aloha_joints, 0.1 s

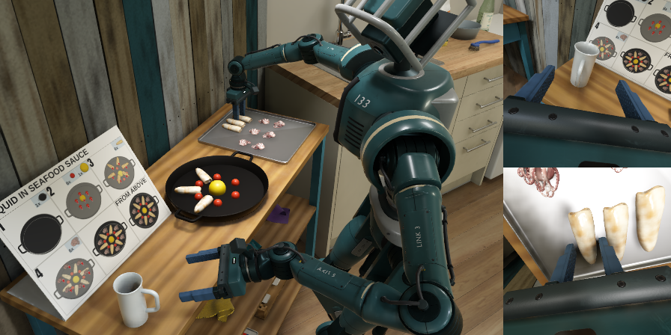R joints 77 67 -100 52 100 -70 10, 447 -607 22, -1 0 -100, 45 89 0, 36. L joints 0 72 -30 124 -24 -42 -88, 496 339 135, 97 1 -25, 2 -100 1, 94. Torso joints 442. Base. Camera 334 1002 871, 3 -83 -56, -100 -4 -1
[0.007, 1.250, -0.516, 2.165, -0.411, -0.736, -1.528, 0.85, 1.343, 1.173, -1.748, 0.902, 1.750, -1.220, 0.173, 0.33, 0.442, 0.000, 0.000, 0.000]

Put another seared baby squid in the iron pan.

[0.007, 1.250, -0.516, 2.165, -0.411, -0.736, -1.528, 0.85, 1.332, 1.169, -1.747, 0.897, 1.753, -1.210, 0.171, 0.33, 0.442, 0.000, 0.000, 0.000]
